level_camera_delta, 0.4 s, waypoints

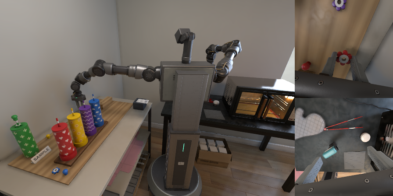R 676 418 1488, 0 100 0, 100 0 -3, 110. L -608 604 1087, 0 100 0, -98 0 19, 34. Base. Camera 1532, 0 43 90, 100 0 0

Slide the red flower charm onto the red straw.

R500500500 L474445379499553500495 B500500500
